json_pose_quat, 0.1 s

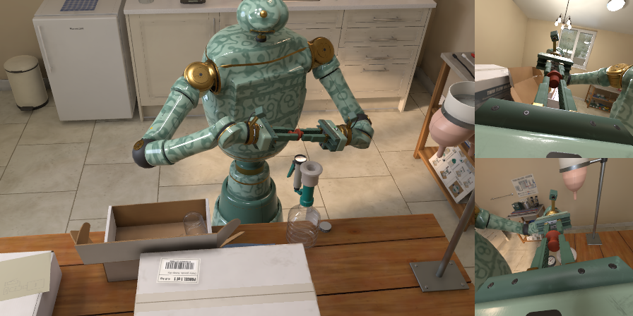R 416 -89 477, 14 96 -23, 99 -14 1, 20. L 421 -48 466, -13 -96 23, -99 13 0, 19. Base. Camera 1347 -737 1285, -70 35 -63, 44 90 1
{"right": {"position": [0.416, -0.089, 0.477], "rotation": [0.403, -0.592, -0.516, -0.470], "gripper": 0.020}, "left": {"position": [0.421, -0.048, 0.466], "rotation": [0.589, 0.409, -0.466, 0.518], "gripper": 0.019}, "base": [0.000, 0.000, 0.000]}

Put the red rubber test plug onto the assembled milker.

{"right": {"position": [0.416, -0.090, 0.477], "rotation": [0.403, -0.592, -0.515, -0.471], "gripper": 0.017}, "left": {"position": [0.421, -0.048, 0.465], "rotation": [0.590, 0.406, -0.466, 0.520], "gripper": 0.015}}
